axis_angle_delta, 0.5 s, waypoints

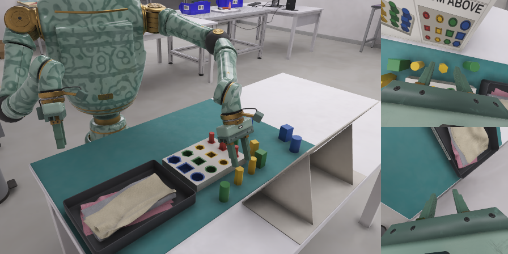R 496 -158 906, 34 0 -94, 94 0 34, 39. L 675 349 847, 36 12 -93, 34 -94 1, 46. Base. Camera 1296 -50 1367, -82 30 -49, 34 94 1

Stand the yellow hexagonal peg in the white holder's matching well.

right position: 0.0 0.0 0.0
left position: 0.1 0.0 -4.6; rotation: 0.00 0.00 -1.00 1.8
base: 0.0 0.0 0.0
